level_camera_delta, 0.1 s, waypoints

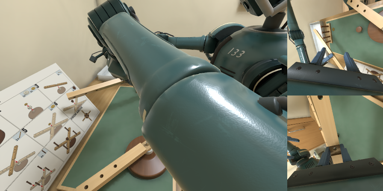R -97 279 528, 40 68 -61, -38 73 57, 32. L -27 186 390, 13 75 65, -44 63 -64, 59. Base. Camera 474, -1 57 82, 100 2 0

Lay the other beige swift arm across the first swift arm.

R515474499483519491468 L500498501516487483499 B500500500
